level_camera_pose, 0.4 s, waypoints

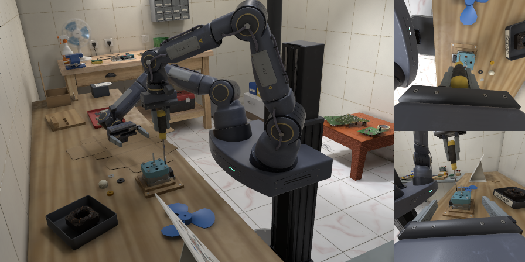R -273 509 1183, 62 7 -78, -78 0 -63, 110. L -140 406 1043, 0 100 0, -91 0 -42, 29. Base. Camera 640, -2 38 92, 100 5 0
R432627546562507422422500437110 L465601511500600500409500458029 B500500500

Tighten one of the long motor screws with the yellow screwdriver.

L465603511500600500451500413000
